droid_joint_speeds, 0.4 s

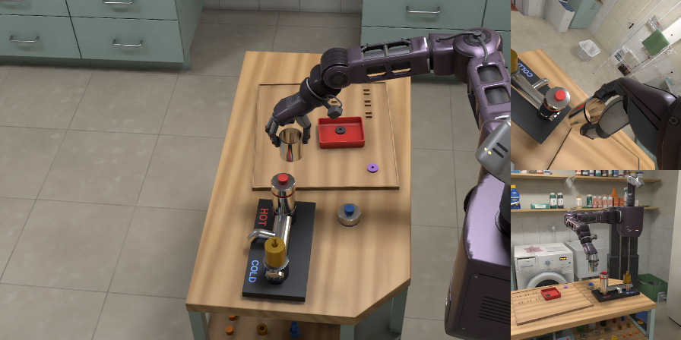R joints 90 77 -99 96 89 -44 0, 507 -361 203, 0 0 -100, 95 32 0, 44, tips 13 8 105, 20 65 105, 5 64 105, -8 34 48, -18 34 43. Torso joints 766. Base. Camera 118 745 1319, 27 -64 -72, -94 -34 -6

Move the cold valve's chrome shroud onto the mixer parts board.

[-0.36, -0.12, -0.11, -0.58, 0.33, 0.46, -0.40, 0.64, 0.000, 0.000, 0.000, 0.000, 0.000, 0.000, 0.000, 0.000, 0.000, 0.000, 0.000, 0.000, 0.000, 0.000, 0.000, -0.006, 0.000, 0.000, 0.000]
